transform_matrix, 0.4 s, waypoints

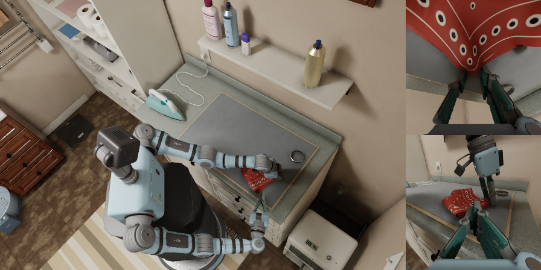R 508 -3 914, 26 96 -10, 97 -26 0, 0. L 608 107 896, 36 10 -93, 12 98 16, 29. Camera 453 -453 2319, -13 51 -85, 98 -6 -18
right matrix: 0.023 0.966 0.256 0.508 0.102 -0.257 0.961 -0.003 0.994 0.004 -0.105 0.914; gripper: 0.000
left matrix: -0.925 0.122 0.361 0.608 0.170 0.980 0.104 0.107 -0.341 0.158 -0.927 0.896; gripper: 0.029

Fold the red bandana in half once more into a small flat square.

right matrix: 0.023 0.966 0.256 0.509 0.102 -0.257 0.961 -0.003 0.994 0.004 -0.105 0.913
left matrix: -0.932 0.079 0.353 0.608 0.124 0.987 0.106 0.111 -0.340 0.142 -0.930 0.914; gripper: 0.042
